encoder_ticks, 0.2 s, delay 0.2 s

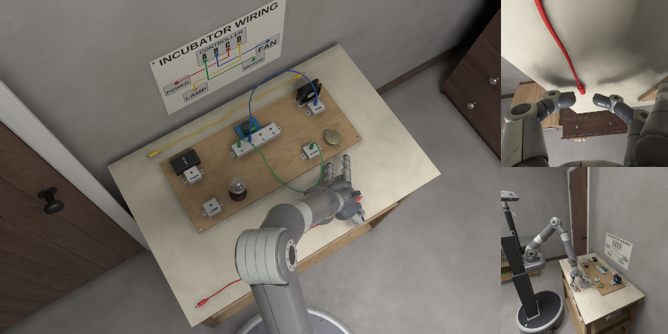R joints 9 41 -38 122 -66 10 42, 373 -465 24, -7 -60 -79, 96 -27 12, 27, tips 0 -26 158, 30 125 157, 0 24 160, -30 124 157. Torso joints 702. Base. Camera 225 46 1453, 28 -20 -94, -60 -80 0
2146,2518,1610,3435,1300,2165,2522,27,0,-26,158,30,125,157,0,24,160,-30,124,157,702,0,0,2048

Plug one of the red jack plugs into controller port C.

2125,2563,1585,3430,1306,2122,2567,27,0,-26,157,30,125,156,0,25,159,-30,124,157,702,0,0,2048
